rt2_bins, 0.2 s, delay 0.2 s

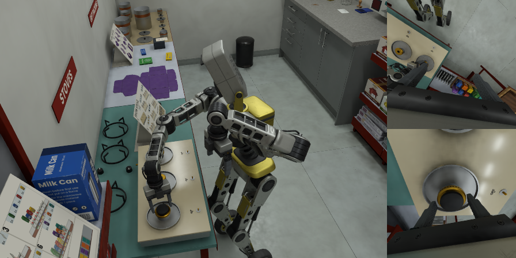R 514 109 137, 1 23 -97, -100 8 1, 72. L 330 310 490, 0 0 -100, 0 100 0, 110. Base. Camera 750 1030 1285, -33 -72 -61, -88 46 -6

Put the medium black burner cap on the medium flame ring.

0 122 121 147 126 127 121 89 128 128 128 128 128 128 0 128 128 128
